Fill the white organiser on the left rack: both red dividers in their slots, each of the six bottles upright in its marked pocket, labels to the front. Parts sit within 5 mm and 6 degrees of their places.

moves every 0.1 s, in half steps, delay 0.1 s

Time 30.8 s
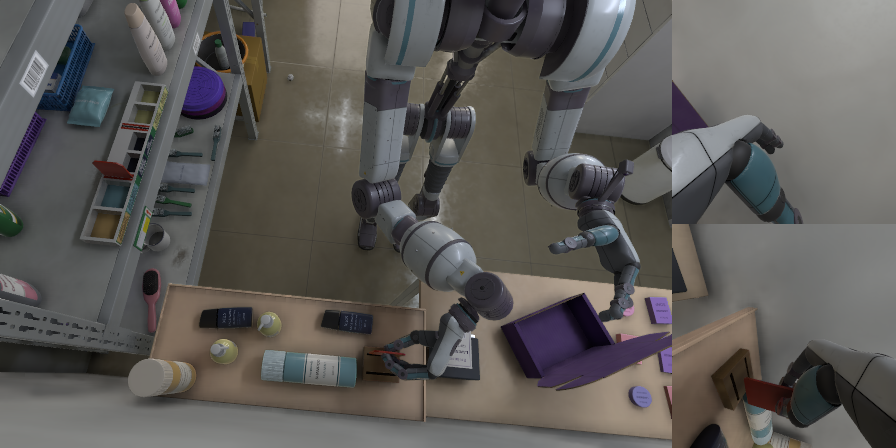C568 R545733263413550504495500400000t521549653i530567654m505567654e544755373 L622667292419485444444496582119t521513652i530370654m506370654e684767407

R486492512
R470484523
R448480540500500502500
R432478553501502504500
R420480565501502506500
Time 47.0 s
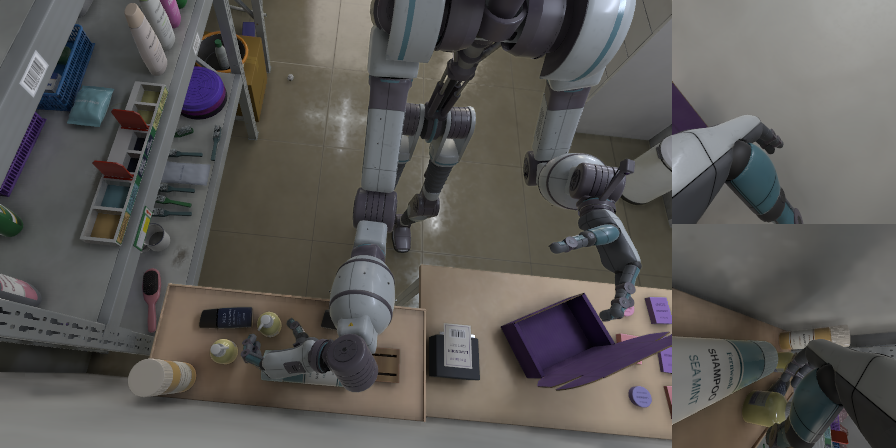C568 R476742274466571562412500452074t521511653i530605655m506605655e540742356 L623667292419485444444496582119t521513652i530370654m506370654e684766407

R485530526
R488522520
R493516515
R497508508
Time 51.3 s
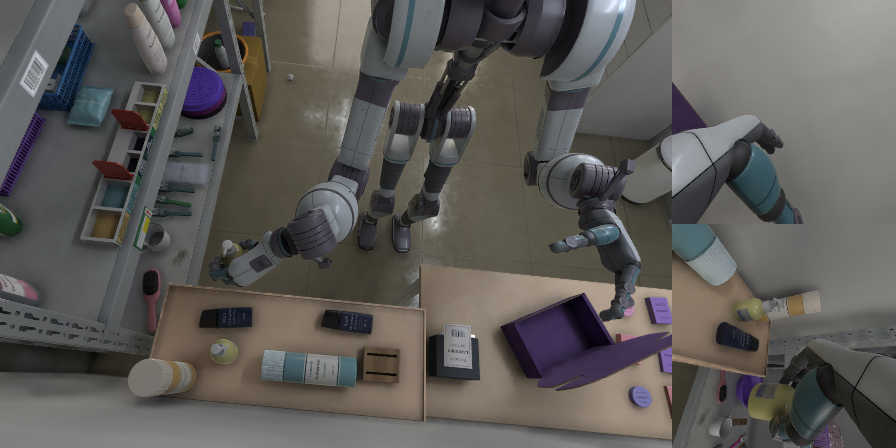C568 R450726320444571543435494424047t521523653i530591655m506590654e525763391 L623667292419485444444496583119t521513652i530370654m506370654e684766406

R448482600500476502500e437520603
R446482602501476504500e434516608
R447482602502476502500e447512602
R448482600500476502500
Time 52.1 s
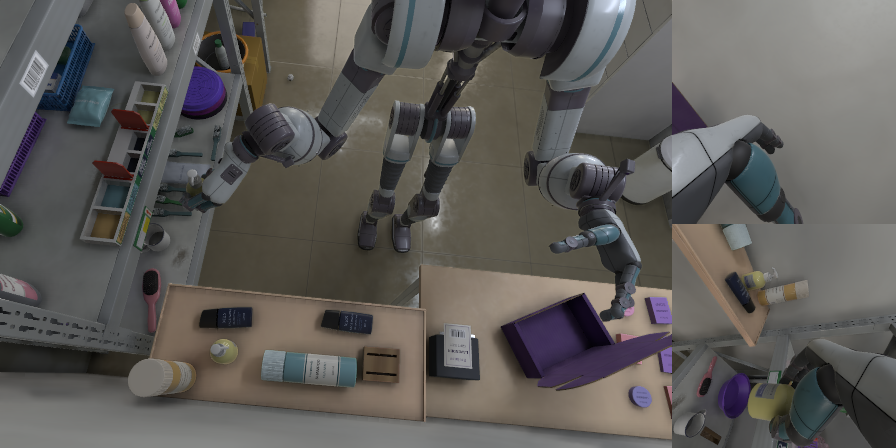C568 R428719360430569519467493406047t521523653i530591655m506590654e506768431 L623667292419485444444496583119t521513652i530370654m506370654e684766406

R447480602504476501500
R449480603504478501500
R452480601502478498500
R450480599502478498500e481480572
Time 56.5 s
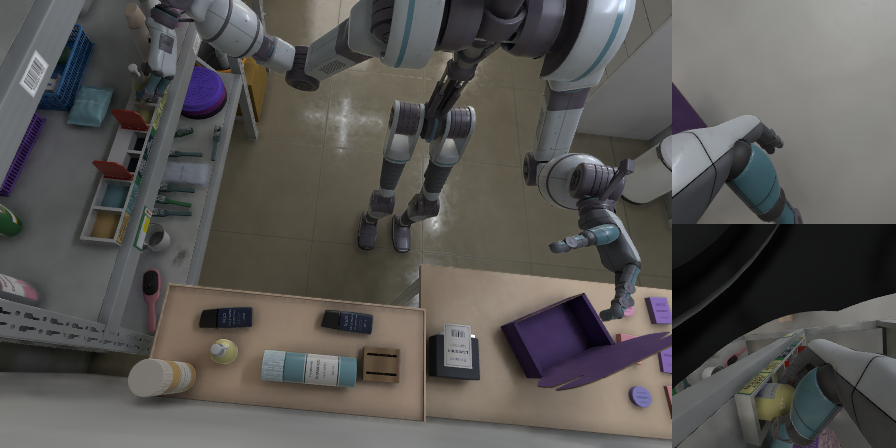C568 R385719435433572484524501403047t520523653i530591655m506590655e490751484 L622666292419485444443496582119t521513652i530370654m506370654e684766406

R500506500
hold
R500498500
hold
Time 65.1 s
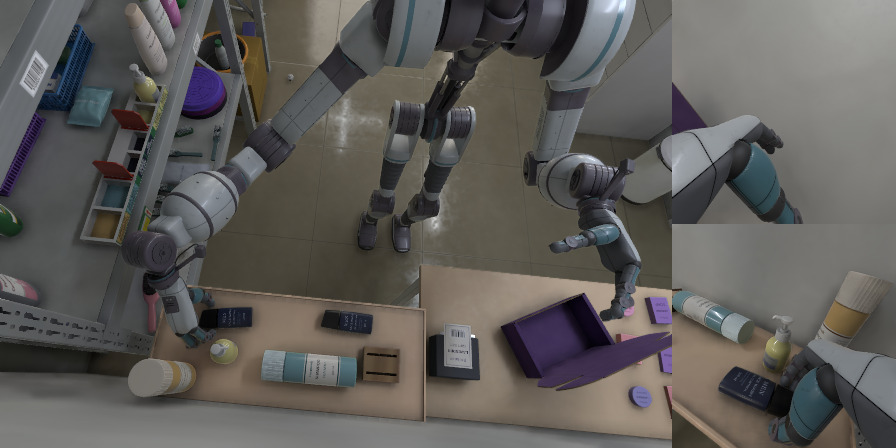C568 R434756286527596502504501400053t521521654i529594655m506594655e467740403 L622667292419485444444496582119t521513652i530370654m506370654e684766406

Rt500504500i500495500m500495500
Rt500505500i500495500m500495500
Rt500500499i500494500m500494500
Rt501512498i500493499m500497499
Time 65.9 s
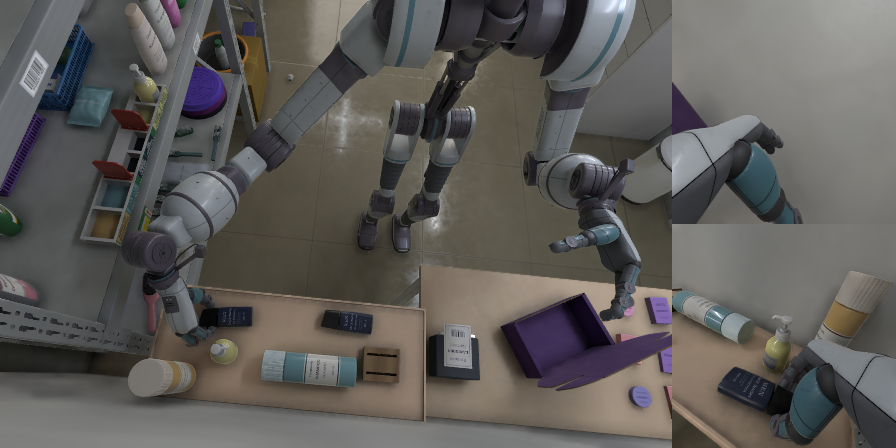C568 R434756286527596502504501400041t521526653i530587654m506587654e467740403 L623666292419485444444496582119t521513652i530370654m506370654e684766406

R500490498t503533491
R500478500
R500468500
R500460500
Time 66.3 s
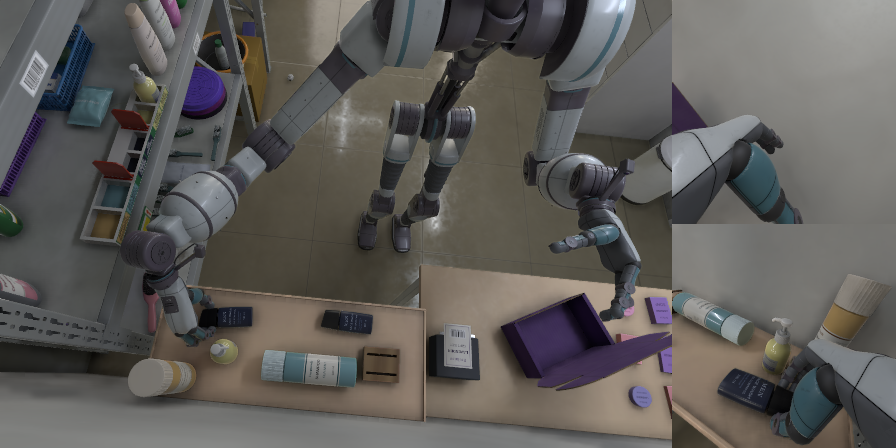C568 R434755285527596502504501400039t521527653i530586654m506587655e466739402 L622667292419485444443496582119t521513652i530370654m506370654e684766406

R502458500
R500458502500500498500
R500462500
R500472500
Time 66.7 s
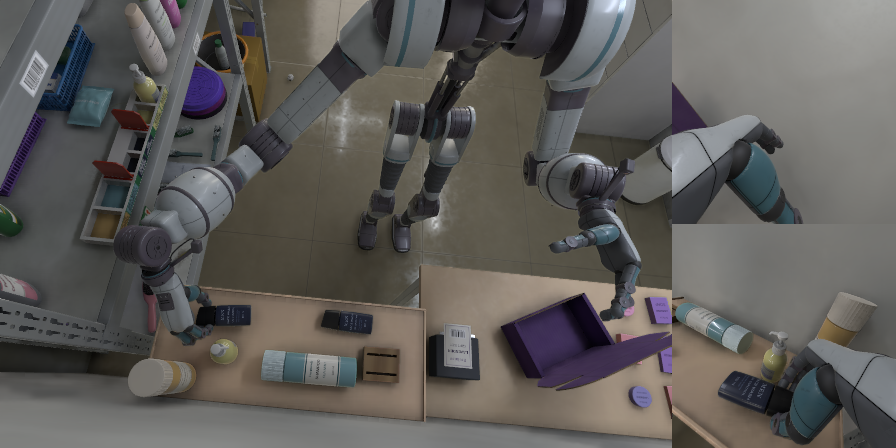C568 R434746285527596502504501400039t521527653i530586654m506586655e464737401 L623666292419485444443496582119t521513652i530370654m506370654e684766406

R500486500
hold
hold
R497492504499500506500
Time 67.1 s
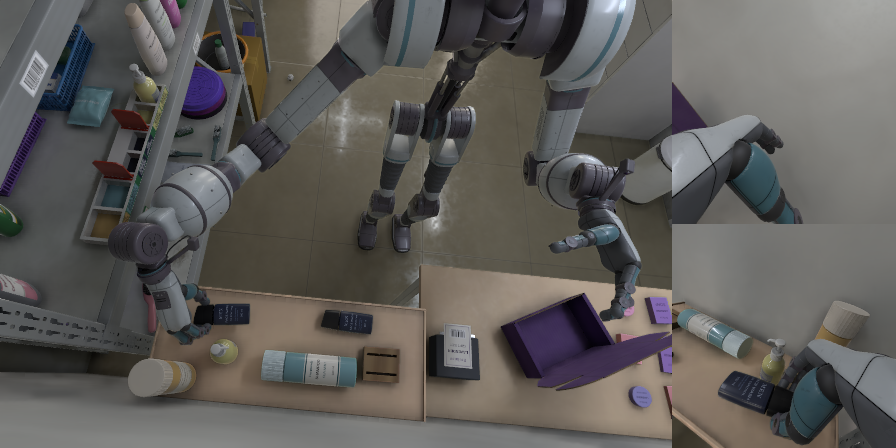C568 R434743285527596502504501400039t521527653i530586654m506586655e463735400 L622667292419485444444496582119t521513652i530370654m506370654e684766406

R497486508498500512500
R497482508497500520500
R499484508496498526500
R501484506497498530500
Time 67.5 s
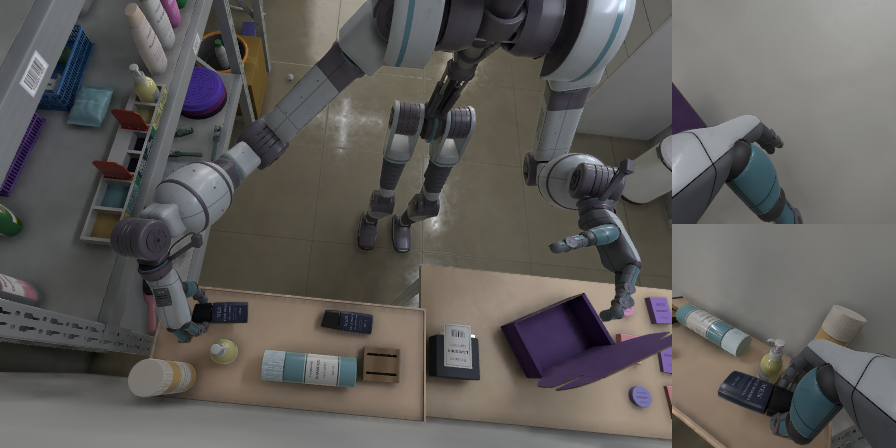C568 R433741286520598501504500400039t521527653i530586654m506586655e462735403 L622666292419485444444496582119t521513652i530370654m506370654e684766406

R503488507497498530500
R503488505495498530500
R501488506495498528500
R501486506496498526500t504533490m500489496e499506520
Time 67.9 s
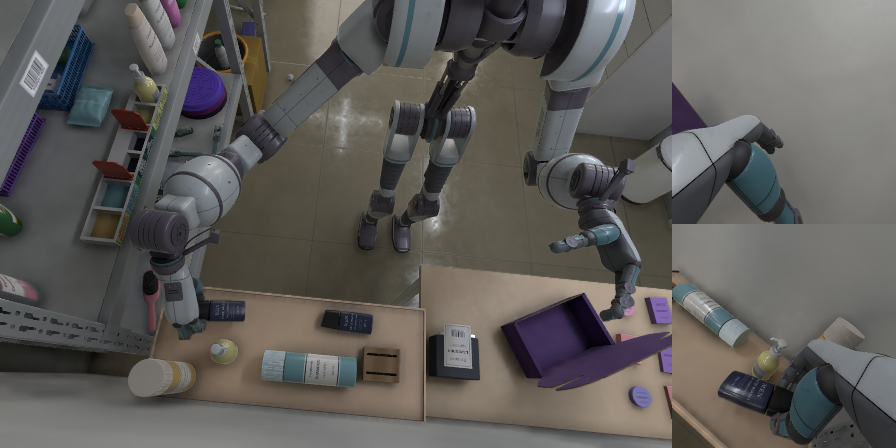C568 R432738287499600498506498400039t521527653i530586654m506586655e461736408 L622667292419485444444496582119t521513652i530370654m506370654e684766406

R503488507497498526500
R503492505497498526500
R503490505498498524500
R503490505496498522500
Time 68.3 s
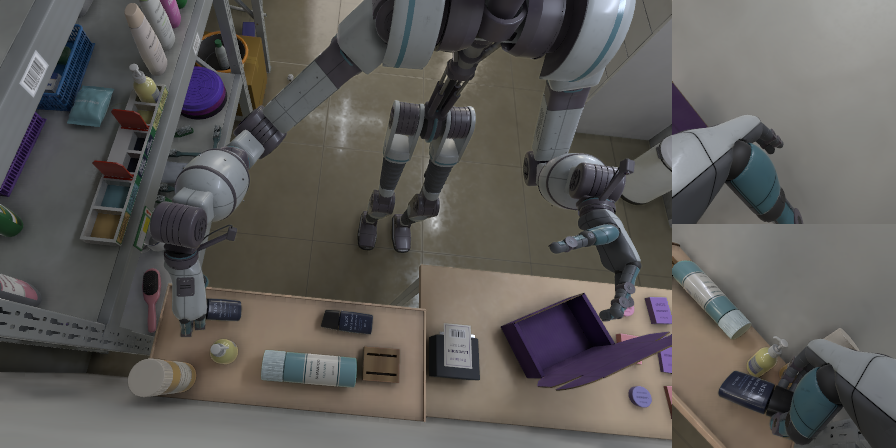C568 R431736288480598495508497400039t522527653i530586654m506586654e460737412 L622667292419485444444496582119t521513652i530370654m506370654e684766406

R503490505496498522500
R503492505498498524500
R502492502498498522500
R502492502498498522500
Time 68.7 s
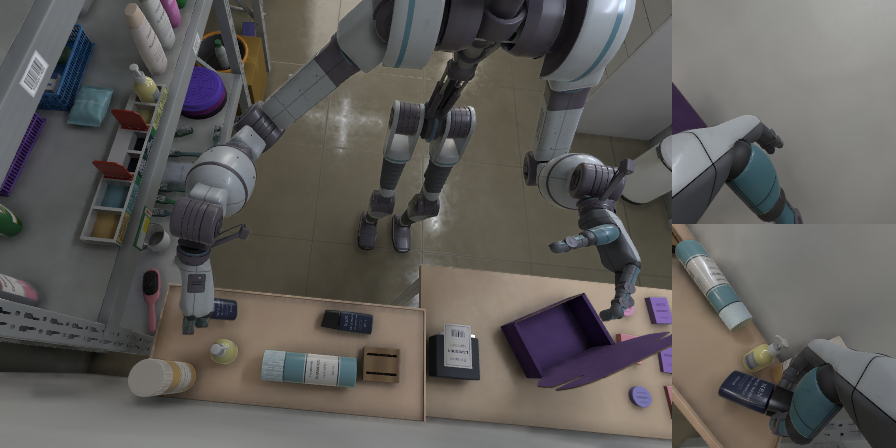C568 R431734289464593493510496401039t522527653i530586654m506586654e459737416 L622667292419485444444496582119t521513652i530370654m506370654e684766406

R504492503497498520500
R503492505499498520500
R501492504499498520500
R501494504499498520500
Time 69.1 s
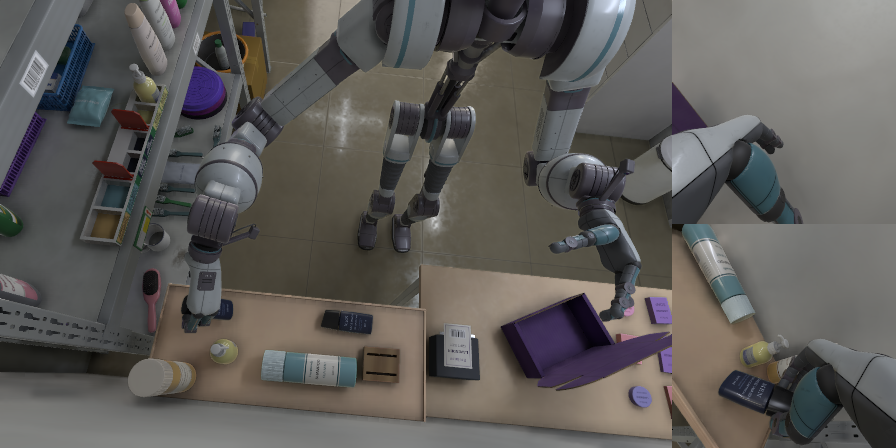C568 R431732290451587491512496401039t522527653i530586654m506586654e458736420 L622667292419485444444496582119t521513652i530370654m506370654e684766406

R503496505499498520500
R504494503499498520500
R502494502499498520500
R501496504497500520500
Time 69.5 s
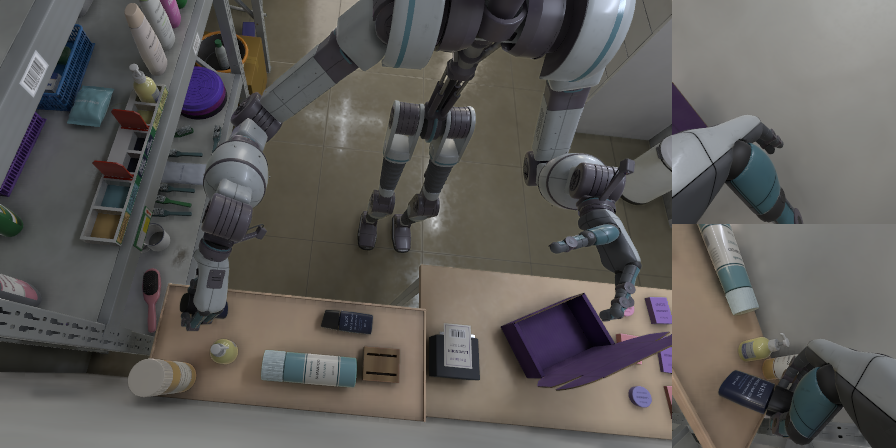C568 R431731290439578489514497401039t522527653i530586654m506586654e457736423 L622667292419485444444496582119t521513652i530370654m506370654e684766406

R501498504499500520500
R501500504499498520500
R499498504499498520500
R499502504499498520500
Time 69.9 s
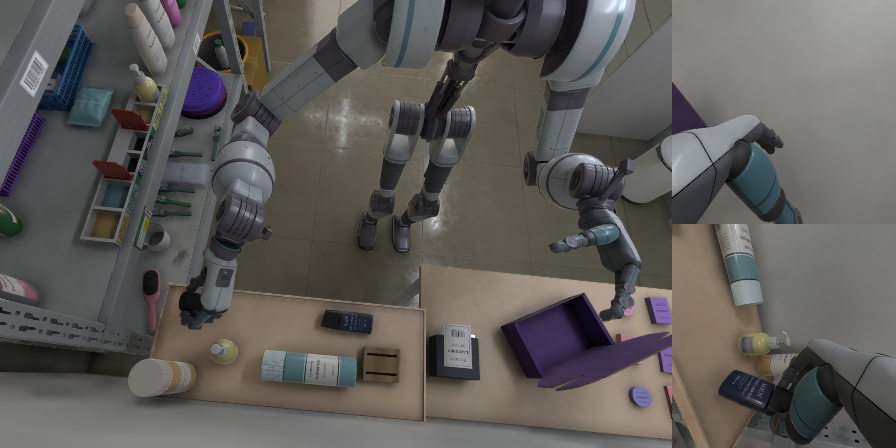C568 R430730291429569487515497401039t522527653i530586654m506586654e457736426 L622667292419485444444496582119t521513652i530370654m506370654e684766406

R499502504499498518500
R497506504499498518500
R497504504499498518500
R497504504499500518500
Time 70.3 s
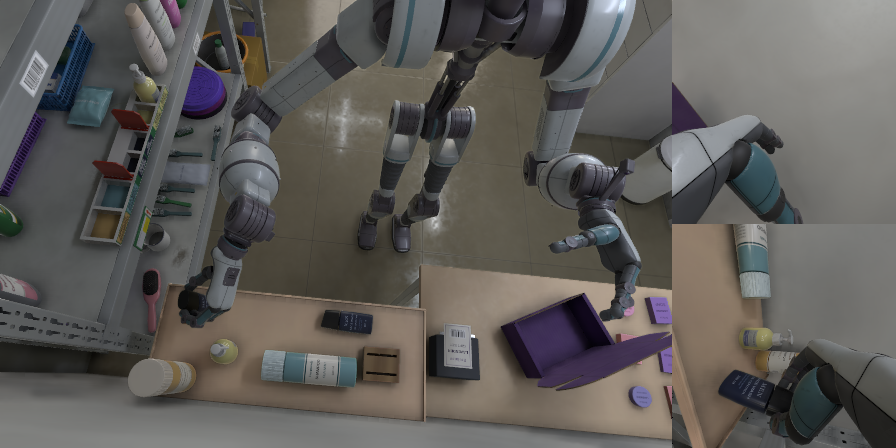C568 R430730292420559486516498401039t522527653i530586654m506586654e457737429 L622667292419485444444496582119t521513652i530370654m506370654e684766406

R498506502499500518500
R498508502499498516500
R498506502499498516500
R495504503498498514500
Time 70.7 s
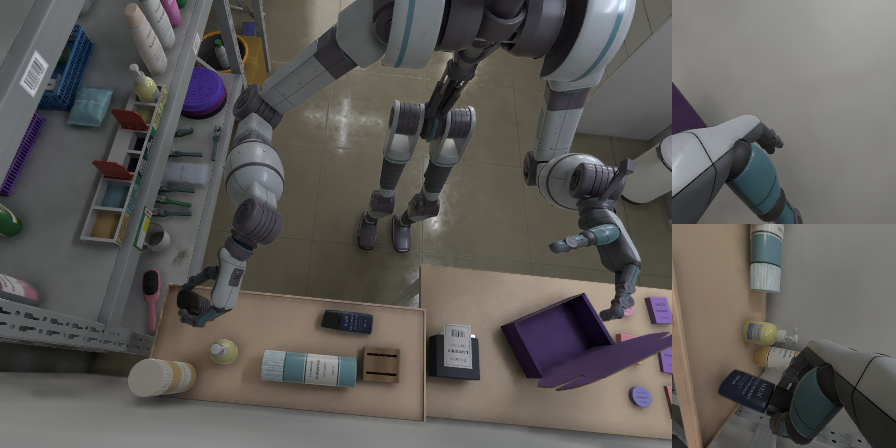C568 R429731292414548485517499402039t522527653i530586654m506586654e457738432 L623667292419485444444496582119t521513652i530370654m506370654e684766406

R495506503498498514500
R493508503500498514500
R492508501500500512500
R494506501
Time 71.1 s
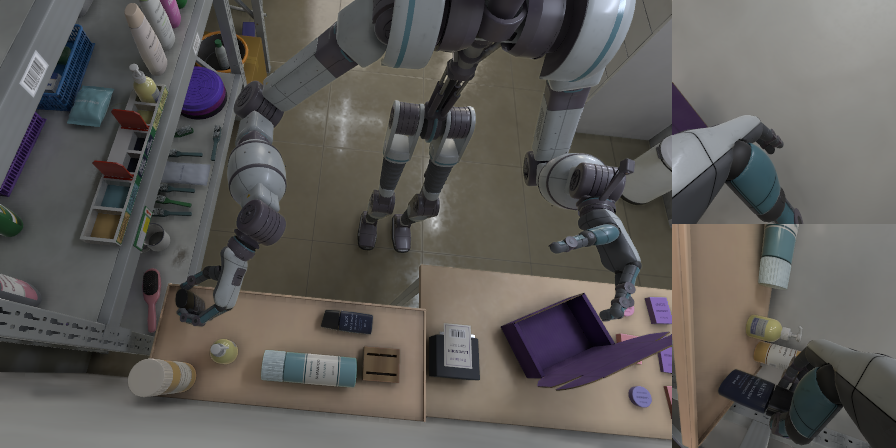C568 R427731293410539483519500402039t522527653i530586654m506586654e458738435 L622666292419485444444496582119t521513652i530370654m506370654e684766406

hold
hold
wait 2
R502502498
R502506498502500502500
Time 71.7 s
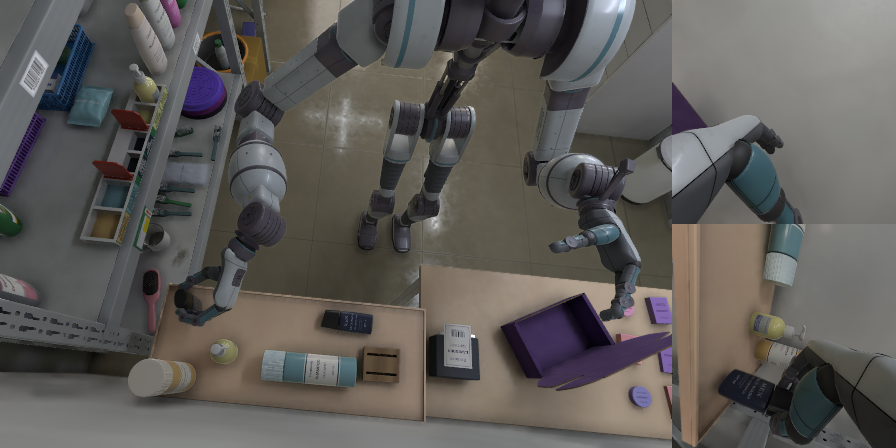C568 R427732293409537483518501402039t522527653i530586654m506586654e458739435 L622666292419485444444496582119t521513652i530370654m506370654e684766406

R505510497503500505500
R504512499
R502512498
R500512500
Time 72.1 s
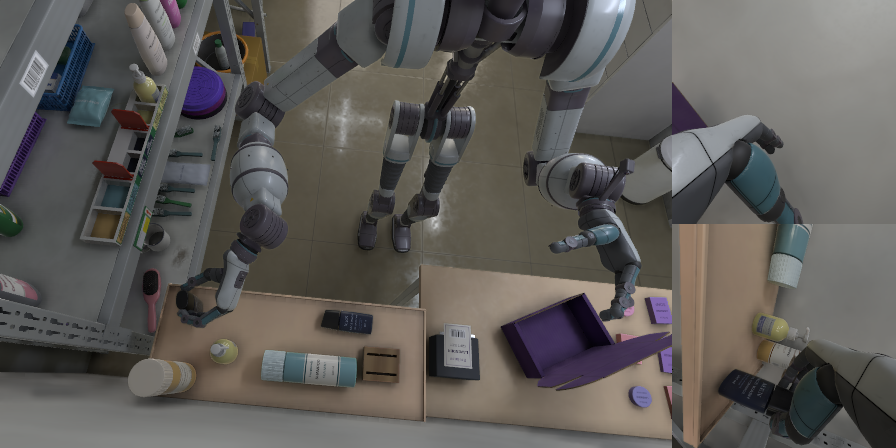C568 R427734292408535484518502402039t522527653i530586654m506586654e459739435 L622667292419485444443496582119t521513652i530370654m506370654e684766406

R500510500
R500512500
R500510500
R500500500
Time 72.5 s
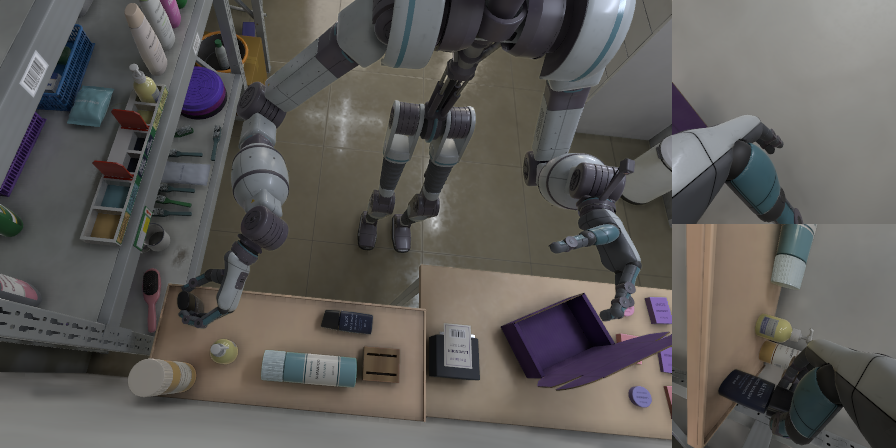C568 R427736292408535483518502402039t522527653i530586654m506586654e459740435 L623666292419485444444496582119t521513652i530370654m506370654e684766406

R500498500
hold
hold
hold
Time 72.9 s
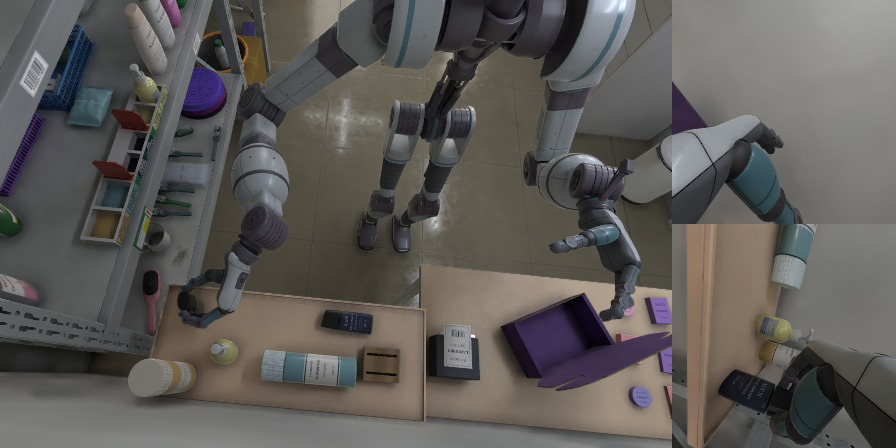C568 R427736292408535484518502402039t522527653i530586654m506586654e459740435 L622667292419485444444496582119t521513652i530370654m506370654e684766406

hold
Rt503530492i499481495m500490497
R500498500t501514498i500491498m500496499
Rt500499500i501500500m501500500
Ri500501500m500501500
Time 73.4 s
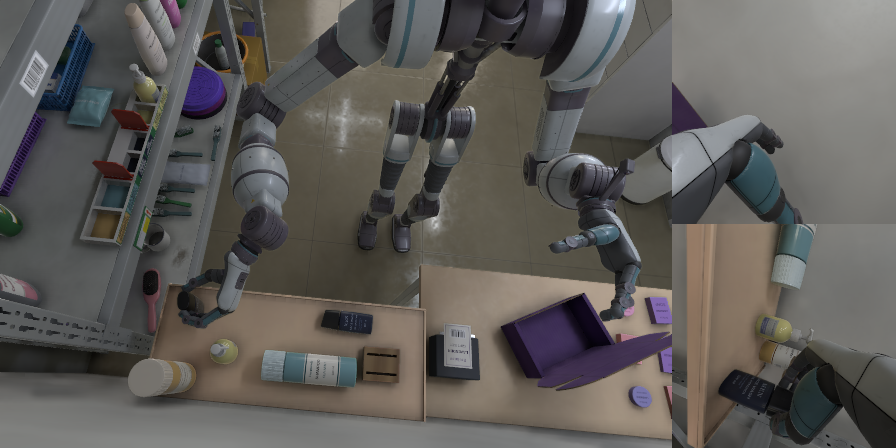C568 R427736292408535484518502402040t522526653i530586654m506586654e459740435 L622667292419485444444496582119t521513652i530370654m506370654e684766406

Rm500501500
Rt500501500i500501500m500501500
Rt500499500i500502500m500502500
Rt500496500i500506500m500506500
Rt499493500i500509500m500509500
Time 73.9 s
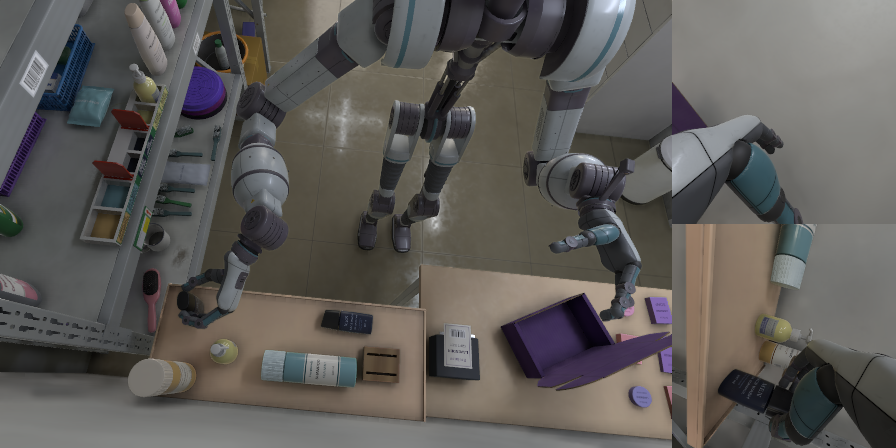C568 R427735292408535484518502402045t522524653i530589655m506589655e459740435 L622666292419485444444496582119t521513652i530370654m506370654e684766406

Rt499495500i500507500m500507500
Rt500498500i500503500
hold
hold
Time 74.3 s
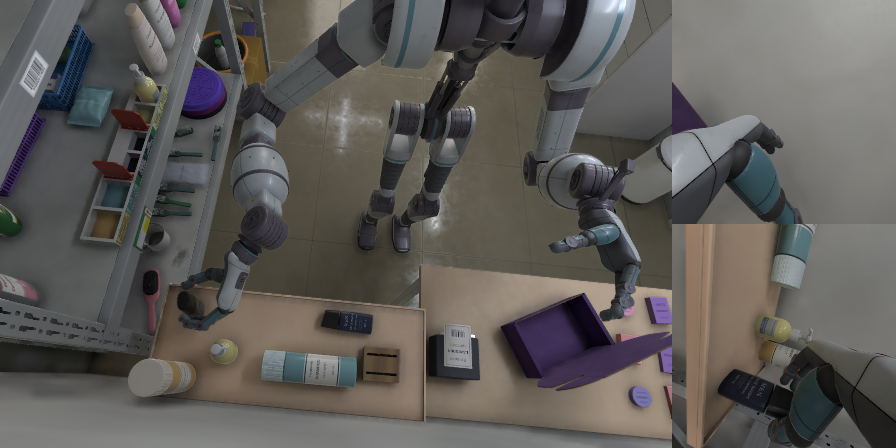C568 R427735292408535484518502402058t521519653i530597655m506597655e459740435 L622667292419485444444496582119t521513652i530370654m506370654e684766406

R511494504
R527482507
R535470508501500494500
R533464510500500486500
R523464508501502480500t500497500i500504500m500503500
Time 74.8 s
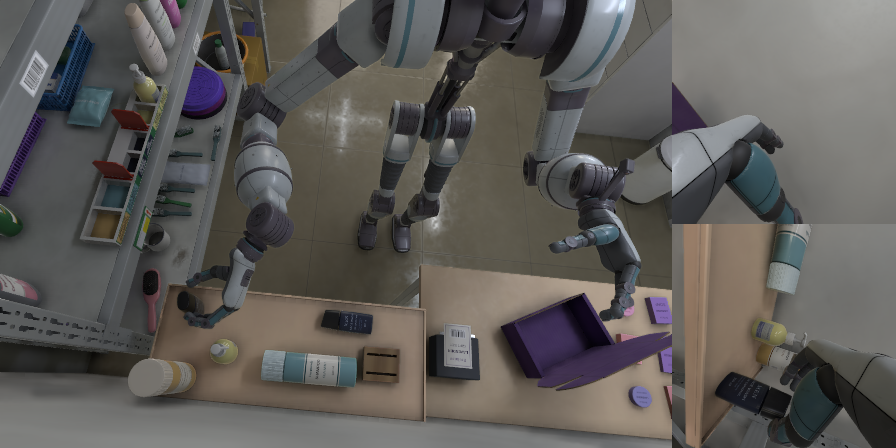C568 R432732293408536483519502402058t522519653i530597655m506597655e459740435 L622667292419485444443496582119t521513652i530370654m506370654e684766406

R515470505502502476500m500504500
R508474501503502474500t500497500
R506480499503502474500
R506482499502502478500
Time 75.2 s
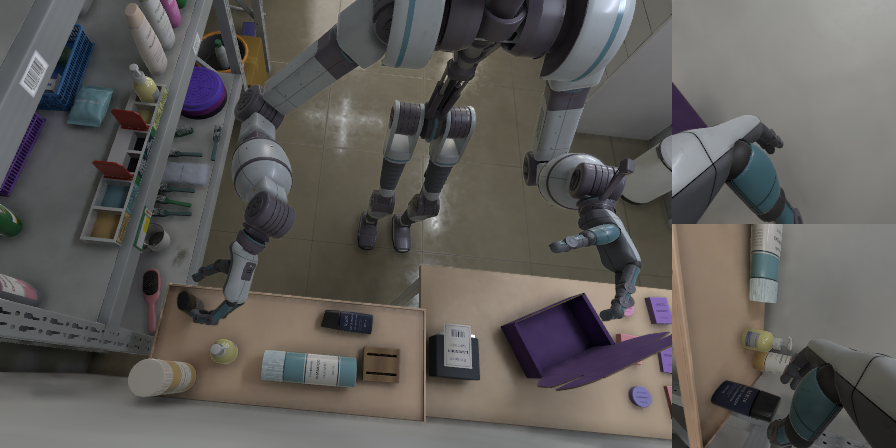C568 R436727295415550485518501402064t522516653i530600655m506600655e458738431 L622666292419485444443496582119t521513652i530370654m506370654e684766406

R506484499501500480500
R506486501501500480500
R502486500503502480500
R498494500503502482500
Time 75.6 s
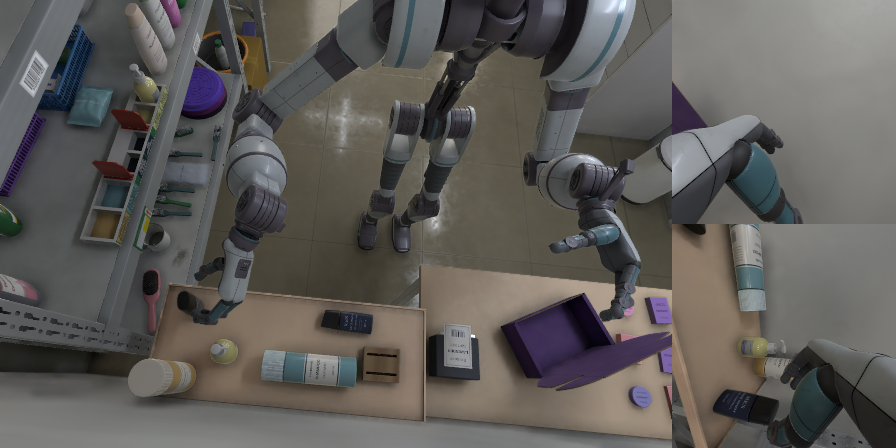C568 R437724295423563486517499402065t522516653i530600655m506601655e457737427 L623667292419485444443496582119t521513652i530370654m506370654e684766406

R494500497503500484500
R494504499502500490500
R496500499501500496500
hold
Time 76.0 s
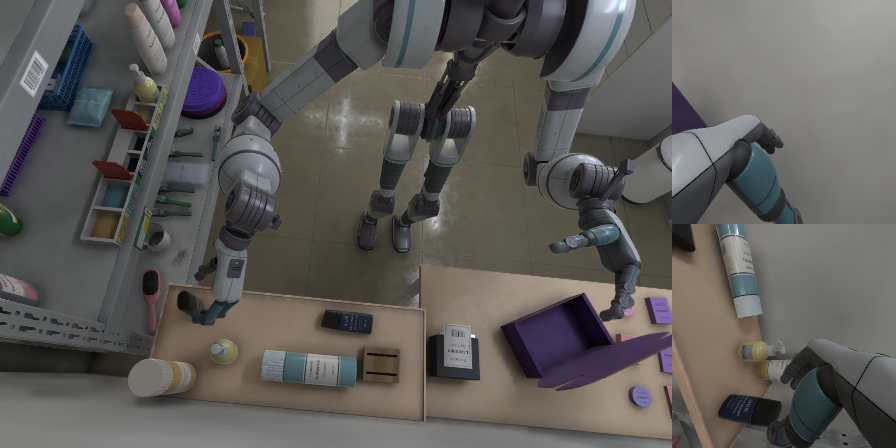C568 R437724294430571488517499401065t522516653i530600655m506601655e457736424 L622667292419485444443496582119t521513652i530370654m506370654e684766406

hold
R500500500
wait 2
R490510498
R481520495502500498500
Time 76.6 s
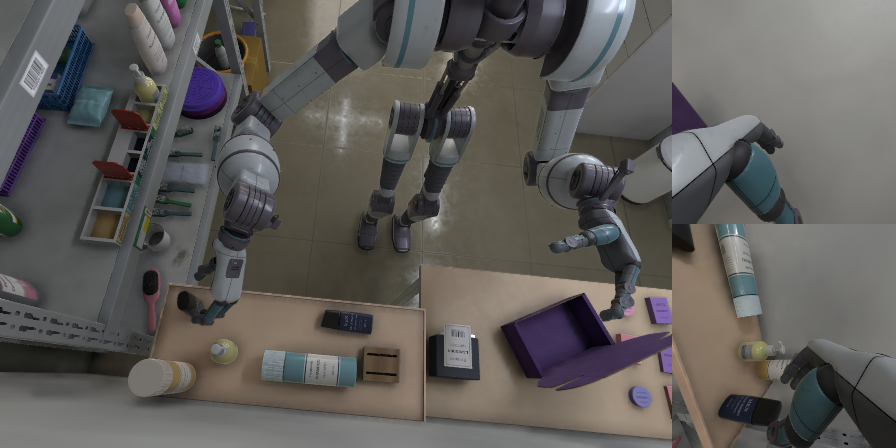C568 R437723294430571488517499401065t522516653i530600655m506601655e457736424 L622667292419485444444496582119t521513652i530370654m506370654e684766406

R471530493
R467534492
R467536494500498500500
R468532494
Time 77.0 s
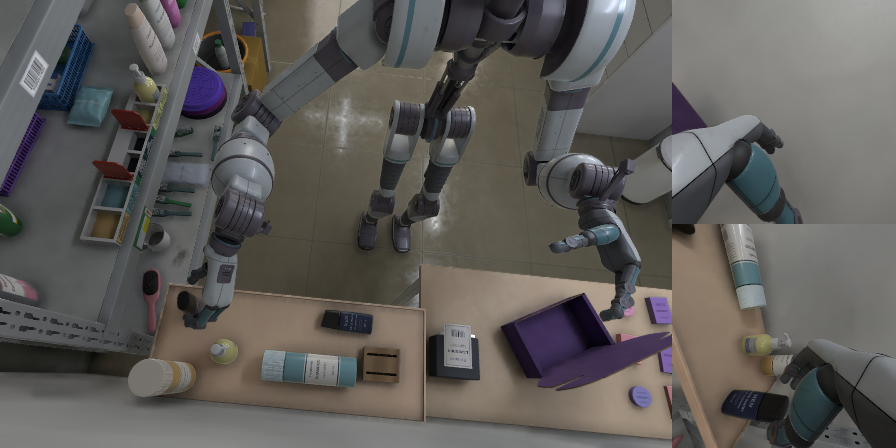C568 R431730293431571489517500401065t522516653i530600655m506601655e457737425 L622667292419485444444496582119t521513652i530370654m506370654e684766406

R474524496
R482518497
hold
hold
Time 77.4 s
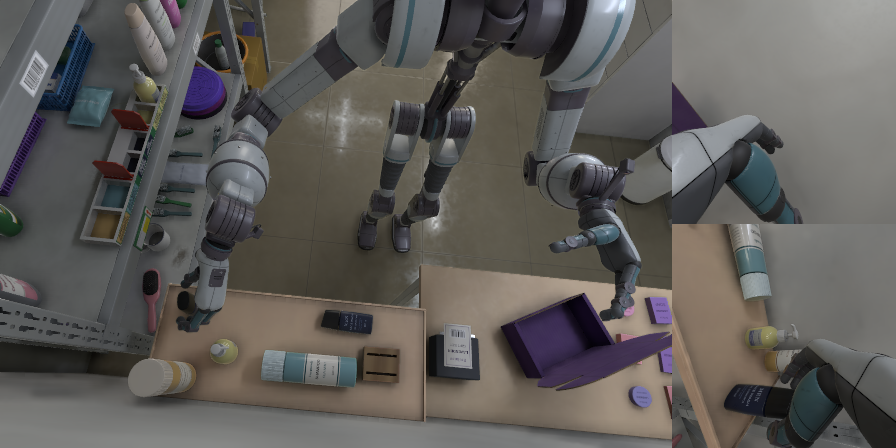C568 R426734292431571488518500402065t522516653i530600655m506601655e457737427 L622666292419485444444496582119t521513652i530370654m506370654e684766406

R500500500
Rt500505500i500496500m500496500
Rt500506500i500495500m500495500
Ri500495500m500495500
Rt500504500i500495500m500495500
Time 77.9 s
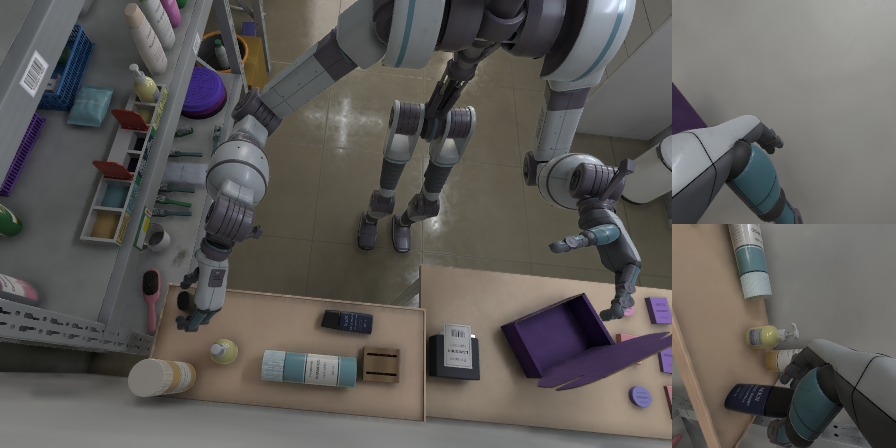C568 R426735292431571488518500402059t522519653i530597655m506598655e457737427 L623667292419485444444496582119t521513652i530370654m506370654e684766406

Rt500504500i500495500m500495500
Ri500495500m500495500
Rt500504500i500495500m500495500
Rt500504500i500495500m500495500
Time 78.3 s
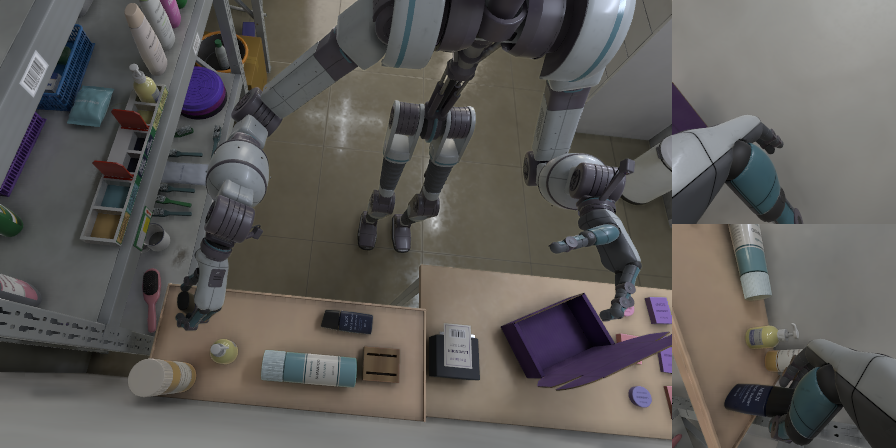C568 R426735292431571488518500402048t522524654i530591655m506592655e457737427 L623667292419485444444496582119t521513652i530370654m506370654e684766406

Rt500504500i500495500m500495500
Rt500499500i500499500m500495500
Rm500495500
Rm500495500
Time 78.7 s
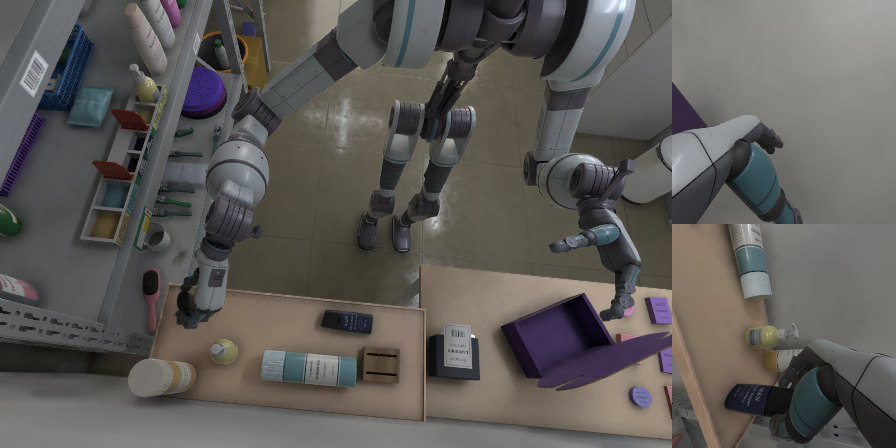C568 R426735292431571488518500402042t522525654i530588655m506586655e457737427 L623666292419485444444496582119t521513652i530370654m506370654e684766406

Rt501515498i500491499m500497499
Rt502527494i499484496m500495497
Rt501525495i499486497
Ri499486496m500494497
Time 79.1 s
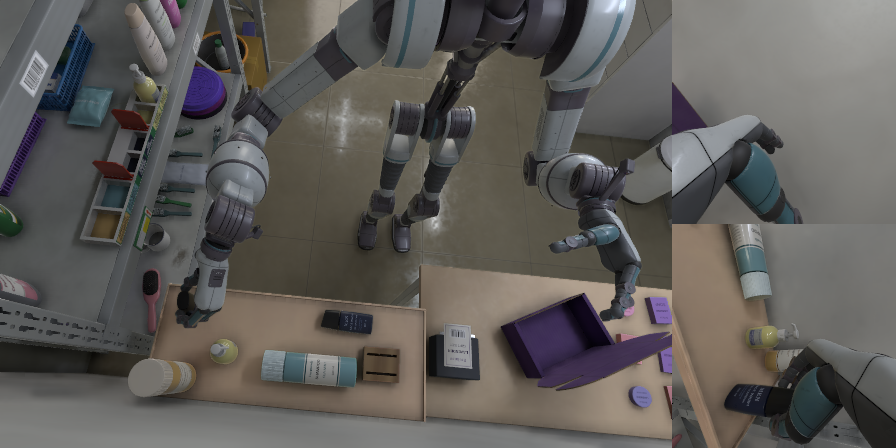C568 R426735292431571488518500402039t522526654i530587655m506584655e457737427 L623667292419485444444496582119t521513652i530370654m506370654e684766406

R500496500t502524494i500484496m500493498
R500490500t502525494
R500480500m501492498
R500472500t502526493i499483495
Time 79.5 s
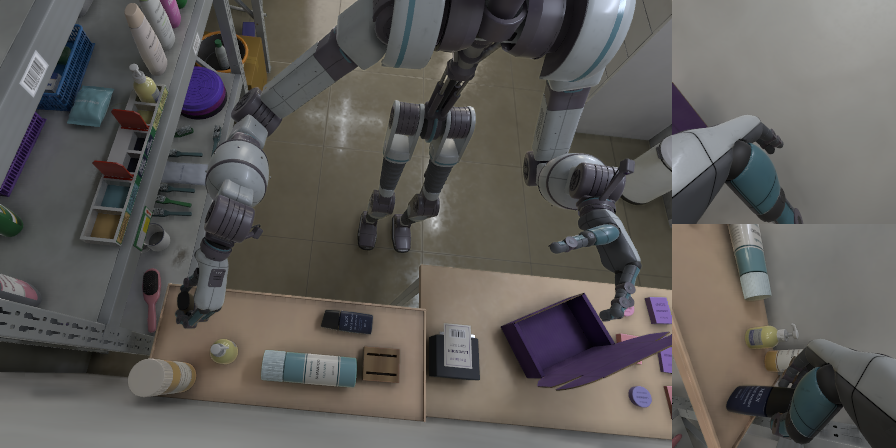C568 R426734292431571488518500402038t521527653i530587655m505585654e457737427 L622667292419485444444496582119t521513652i530370654m506370654e684766406

R500468500
R500468500t503530492i499481495m500491497
R500476500t503532491i499478494m500490496 L500500500
R500488500
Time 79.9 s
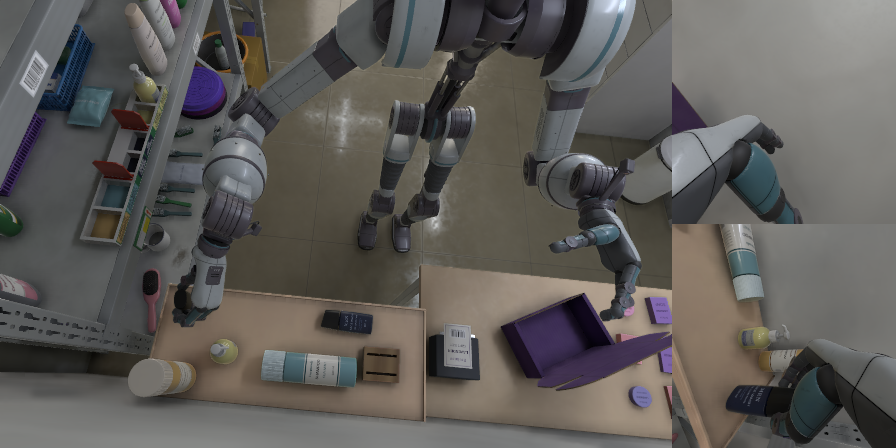C568 R426728292431571488518500402038t521527653i530587655m506585654e455734425 L622666292419485444443496582119t521513652i530370654m506370654e684766406

Rt503532490
hold
hold
hold
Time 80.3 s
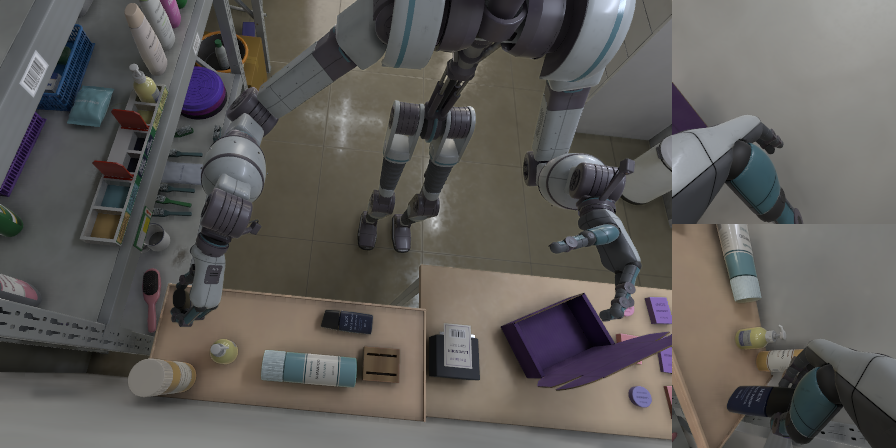C568 R426727292431571488518500402038t521528653i530587655m505584654e454734425 L622666292419485444444496582119t521513652i530370654m506370654e684766406

R495490517
R486480534
R478468557500502498500
R471464574500504498500
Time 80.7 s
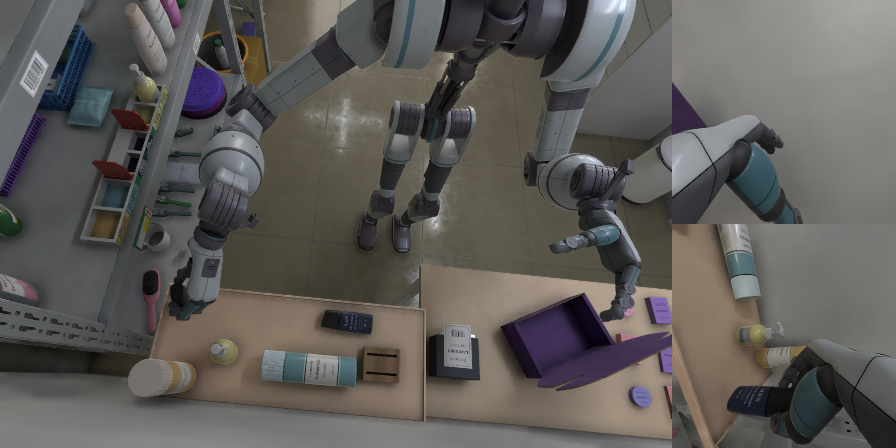C568 R424724296431571488518500402038t521528653i529587655m505584654e453733428 L622666292419485444444496582119t521513652i530370654m506370654e684766406

R466458589501506496500e494496558
R462456599501508496500
R462454601501508494500
R462456603501510496500
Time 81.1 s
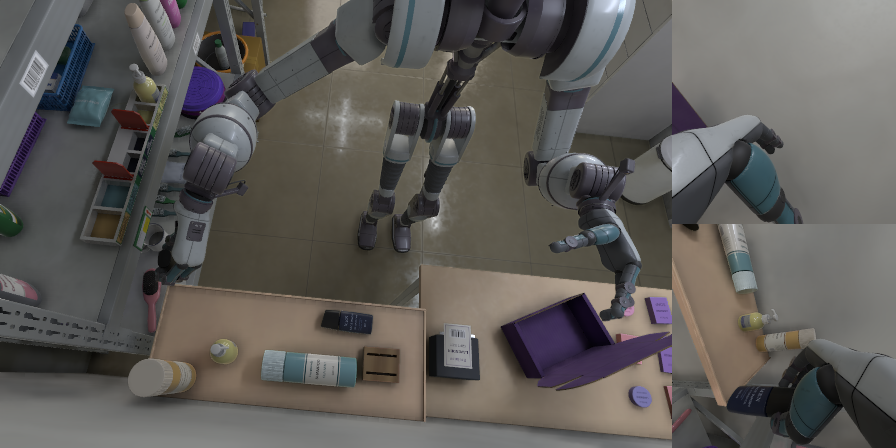C568 R417716315433573490514499401038t521528653i529587655m505584654e452732439 L622666292419485444444496583119t521513652i530370654m506370654e684766406

R462456603503510496500
R462458603503510496500
R462456603503510496500
R463460605503510496500
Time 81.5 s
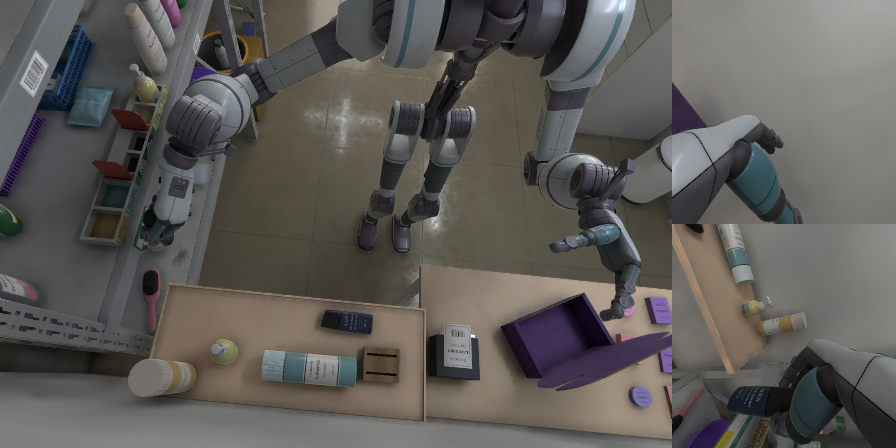C568 R409707336434575494508499400038t521528653i529587655m505584654e453732450 L622666292419485444444496583119t521513652i530370654m506370654e684766406

R461460605503512496500
R461462605503512496500
R459464605502512498500
R459468607502512498500
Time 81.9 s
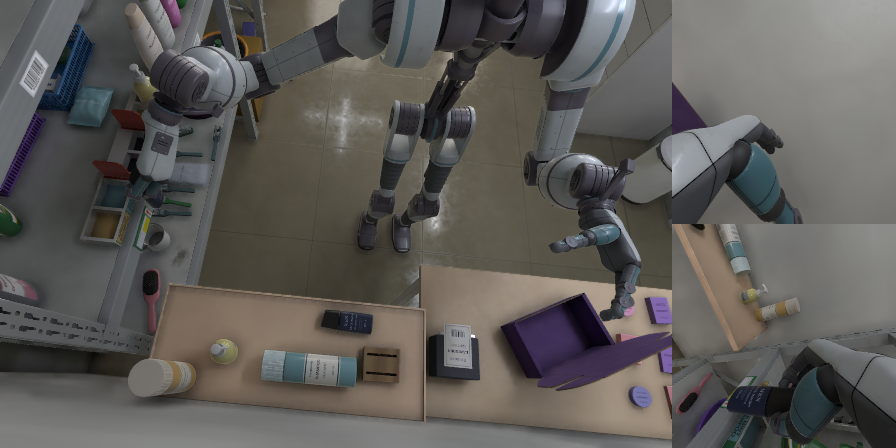C568 R402699357436577499501500400038t521528653i529587655m505584654e455733458 L622666292419485444444496583119t521513652i530370654m506370654e684766406

R457472606502512498500
R455476606502512498500
R454486600502510498500
R453494591502510498500
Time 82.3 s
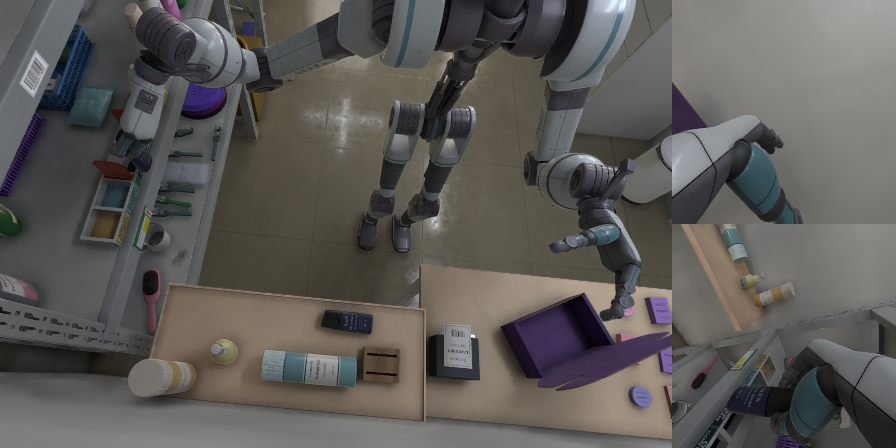C568 R393694378437577504494500400038t521528653i529587655m505584654e458734465 L622666292419485444444496583119t521513652i530370654m506370654e684766406

R458502576
R465508561502506500500
R474512542
R481510527
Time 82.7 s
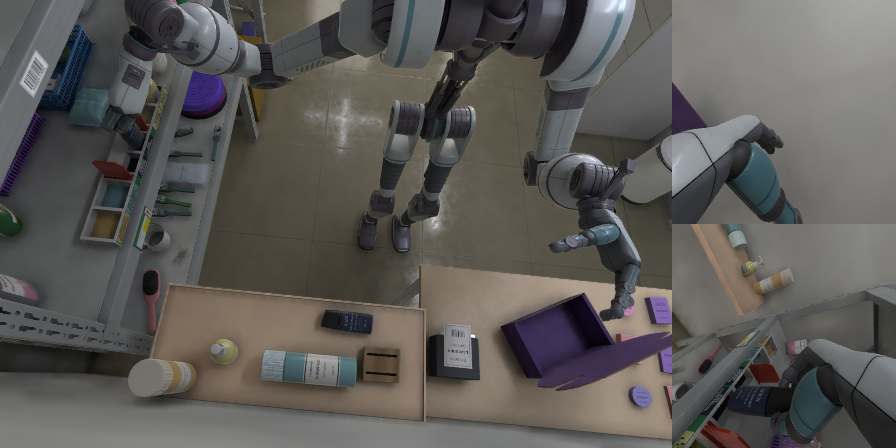C568 R385694393438578507490501401038t521528653i529587655m505584654e461735470 L622666292419485444444496582119t521513652i530370654m506370654e684766406

R490506512
hold
hold
hold
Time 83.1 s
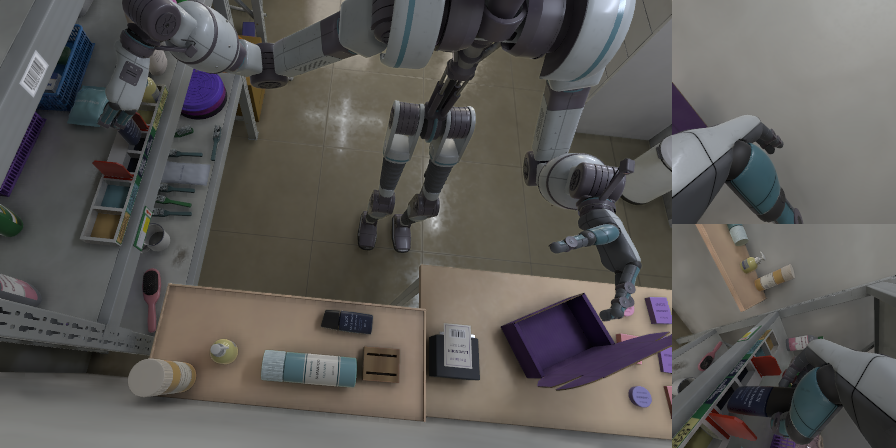C568 R383696396437578507490501401038t521528653i529587655m505584654e462736471 L622666292419485444444496582119t521513652i530370654m506370654e684766406

hold
hold
hold
R502498500
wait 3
R500502500
R498506498
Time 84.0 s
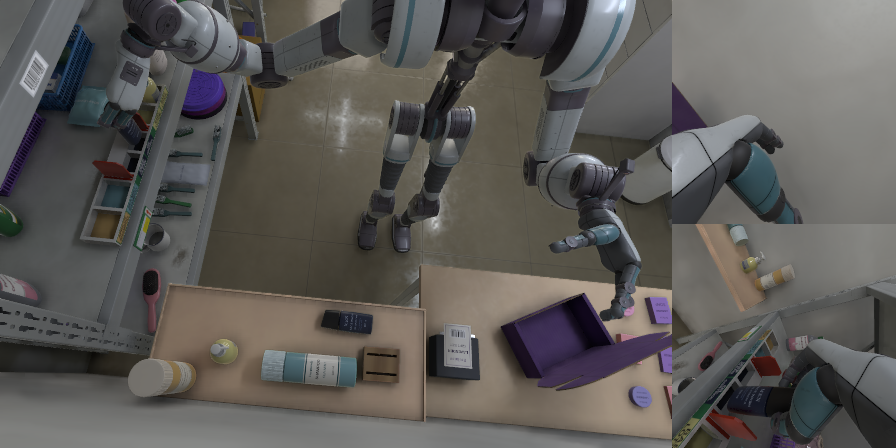C568 R383695396437578508490501401038t521528653i529587655m505584654e462736471 L622666292419485444444496582119t521513652i530370654m506370654e684766406

R498510498500500498500
R500512500
R500512500e507510493
R500512500e509512494
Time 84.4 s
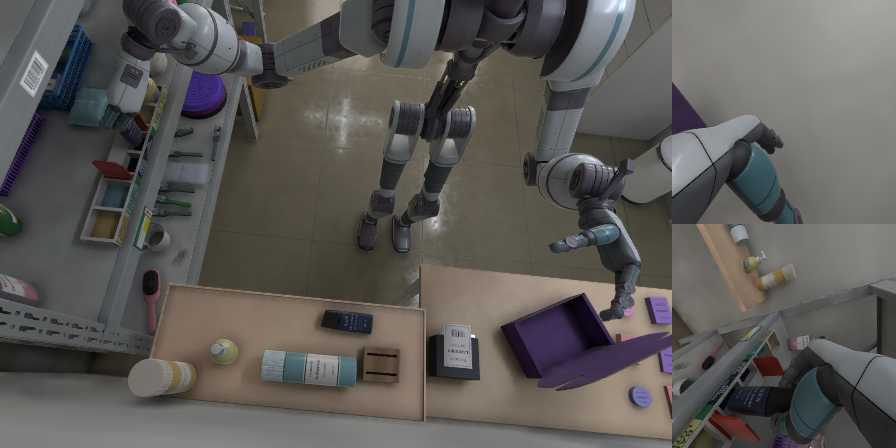C568 R383698396438578508490502401038t521528653i529587655m505584654e463737471 L622666292419485444444496582119t521513652i530370654m506370654e684766406

R500510500e509510497
R500510500e508506503
R500510500
R500512500
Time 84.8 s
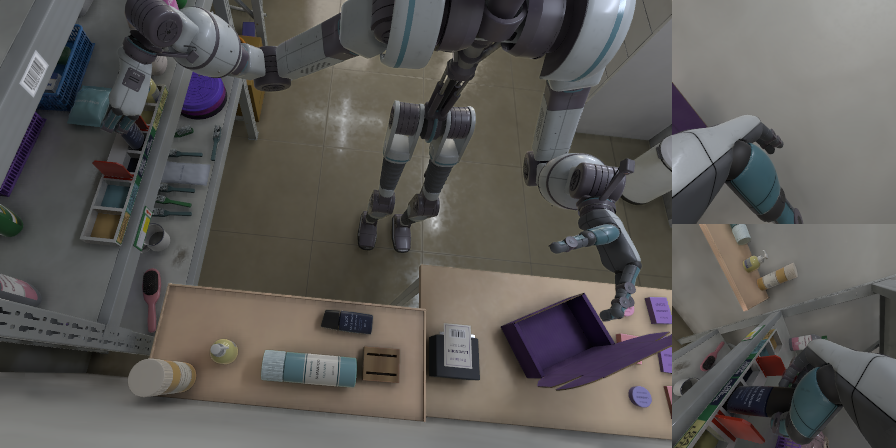C568 R383700395438578508490502401038t521528653i529587655m505584654e464738471 L622666292419485444443496582119t521513652i530370654m506370654e684766406

R500512500t502532491i500477493
R500512500
R502510500
R502510500
